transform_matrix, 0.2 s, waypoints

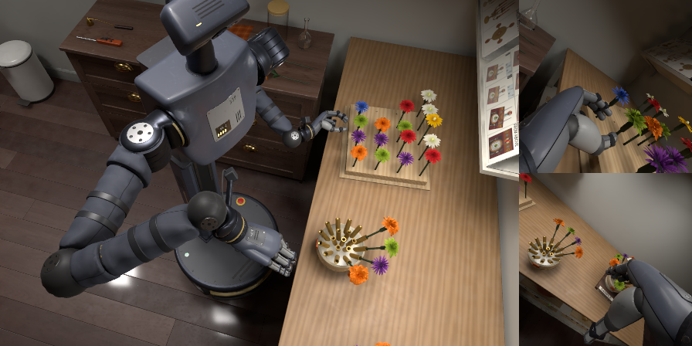R 442 -221 1240, 0 -1 -100, 87 49 0, 96, tips 15 -12 123, 21 106 124, 4 106 125, -13 107 122, -28 104 102. L 252 475 902, 83 54 -16, 54 -84 -5, 28, tips 15 -26 124, 23 -68 125, 7 -68 125, -10 -41 66, -22 -39 59. Base. Camera 650 -461 2076, -36 40 -84, 75 66 -1
right matrix: -0.494 0.869 0.001 0.442 0.869 0.494 -0.006 -0.221 -0.006 -0.002 -1.000 1.240; gripper: 0.096; thumb: 0.015 -0.012 0.123; index: 0.021 0.106 0.124; middle: 0.004 0.106 0.125; ring: -0.013 0.107 0.122; little: -0.028 0.104 0.102
left matrix: 0.158 0.542 0.825 0.252 0.049 -0.839 0.542 0.475 0.986 -0.045 -0.160 0.902; gripper: 0.028; thumb: 0.015 -0.026 0.124; index: 0.023 -0.068 0.125; middle: 0.007 -0.068 0.125; ring: -0.010 -0.041 0.066; little: -0.022 -0.039 0.059
base: 0.000 0.000 0.000

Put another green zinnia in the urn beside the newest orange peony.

right matrix: -0.494 0.869 0.001 0.442 0.869 0.494 -0.006 -0.221 -0.006 -0.003 -1.000 1.240
left matrix: 0.160 0.541 0.826 0.273 0.050 -0.840 0.541 0.490 0.986 -0.046 -0.162 0.901; little: -0.021 -0.038 0.059
